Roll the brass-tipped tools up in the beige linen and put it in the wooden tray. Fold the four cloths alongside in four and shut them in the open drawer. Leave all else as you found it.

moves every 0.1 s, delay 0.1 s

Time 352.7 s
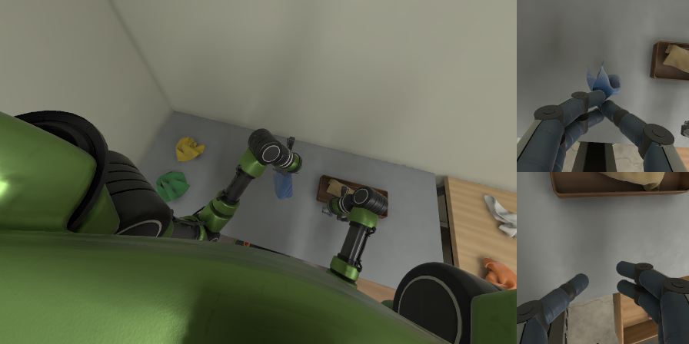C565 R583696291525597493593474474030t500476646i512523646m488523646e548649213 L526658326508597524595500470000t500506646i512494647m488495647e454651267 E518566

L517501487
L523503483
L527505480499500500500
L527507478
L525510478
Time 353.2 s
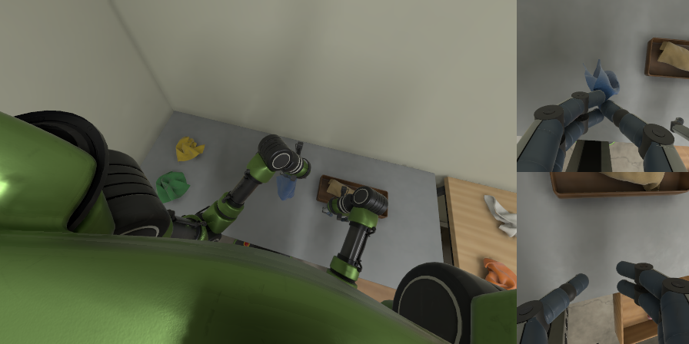C565 R583696291525597493593474474030t500476646i512523646m488523646e548649213 L534659321507597524595500470000t500506646i512494647m488495647e455651268 E518566

L516516479498501499500
L505522481497501497500
L494527485496501496500
L486529490497500496500
L481530495497500496500
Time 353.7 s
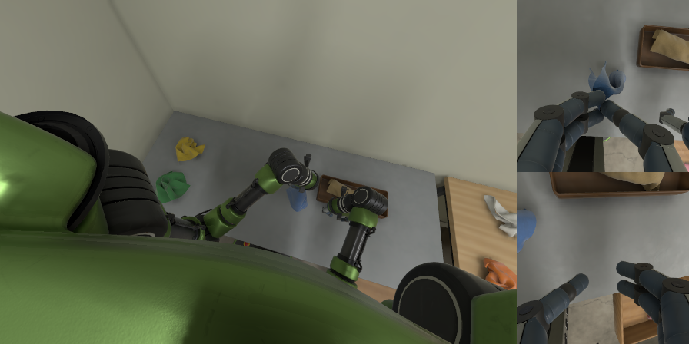C565 R583696291525597493593474474030t500476646i512523646m488523646e547649213 L539666313509597521595498469000t500506646i512494647m488495647e452651265 E518566

L479531497497500496500
L478531498497500496500
L478530499497500497500
L478529500497500497500
L477529500497500497500
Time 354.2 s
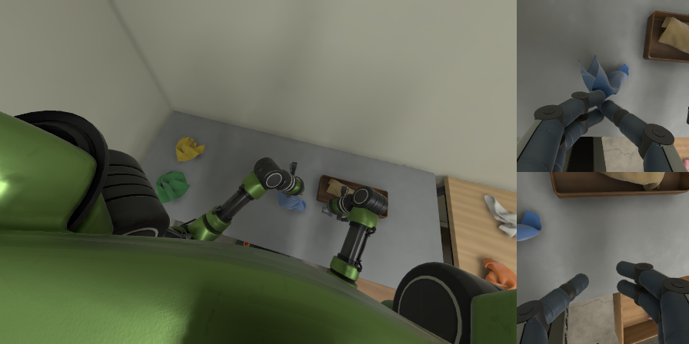C565 R583696291525597493593474474030t500476646i512523646m488523646e548649213 L531680312515598516595491469000t500506646i512494647m488495647e440650256 E518566

L477530500498500497500
L477529500498500497500
L477529499497500497500
L476529500497500497500
L476529500497500498500
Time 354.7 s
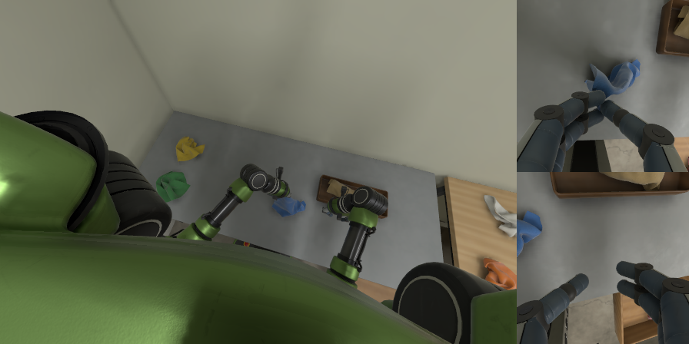C565 R583696291525597493593474474030t500476646i512523646m488523646e548649213 L523691312518598512594486470000t500506646i512494647m488495647e436648249 E518566

L476529500497501498500
L477528501497501498500
L476528501497501497500
L476528501497500497500
L475527502497500497500
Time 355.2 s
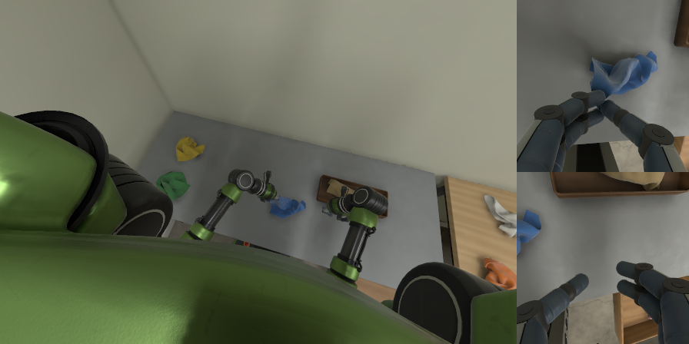C565 R583696291525597493593474474030t500476646i512523646m488523646e548649213 L513704313522597507593481469000t500506646i512494647m488495647e437647242 E518566

L475527502497500498500
L474527502497501498500
L474526502497501498500
L474526503497501498500
L473525504496500498500
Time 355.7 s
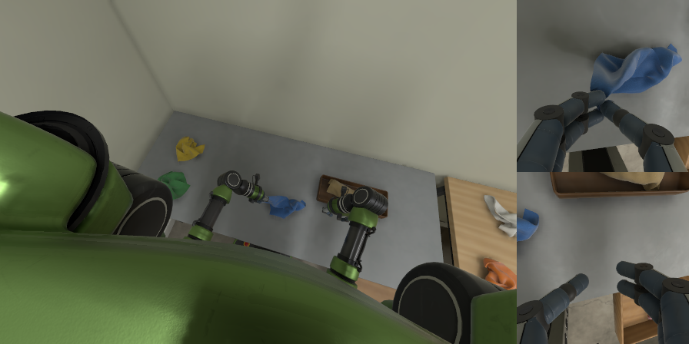C565 R583696291525597493593474474030t500476646i512523646m488523646e548649213 L502715314526596503592476470000t500506646i512494647m488495647e442647239 E518566

L473525504496500498500
L472524504497500498500
L471523503497501498500
L471522503497501498500
L470522504497501497500
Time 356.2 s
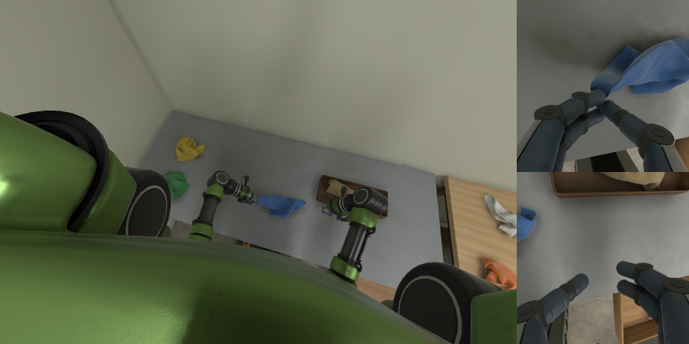C565 R583696291525597493593474474030t500476646i512523646m488523646e548649213 L491726315530595498591471471000t500506646i512494647m488495647e449648242 E518566

L469521504497501497500
L469520504497501497500
L468519504496501497500
L468518504496500497500
L467517505497500497500
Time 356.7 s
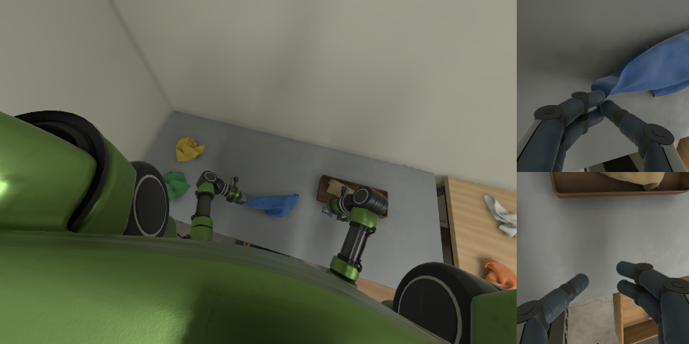C565 R583696291525597493593474474030t500476646i512523646m488523646e548649213 L477735318535593492589464471000t500506646i512494647m488495647e454650253 E518566

L467516505497501497500
L469514505497501497500
L473512504
L479508503498501499500
L486505501
